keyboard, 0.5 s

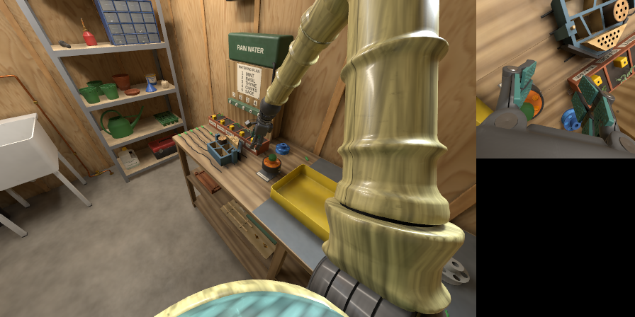R 90 493 749, -19 94 27, 12 -26 96, 71. Base. Head -31 39. Camera 682, 0 63 78, 100 0 0

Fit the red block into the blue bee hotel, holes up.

> d1 s1 B 0 0 -2.8
